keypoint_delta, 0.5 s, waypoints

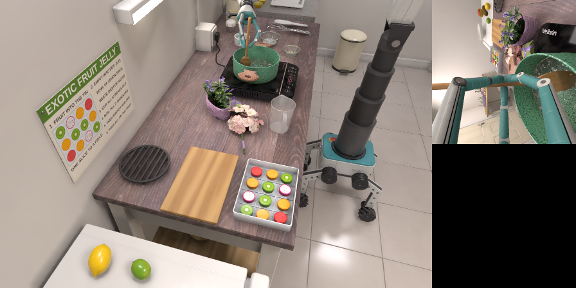R 124 599 1232, -6 40 -91, 53 79 31, 5, tips 0 -6 198, 5 2 199, -14 8 199. Base. Camera 808, 0 69 72, 100 0 0

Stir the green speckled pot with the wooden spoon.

R553499426501505502495497499t499508497i490499496m516488493 B500499500
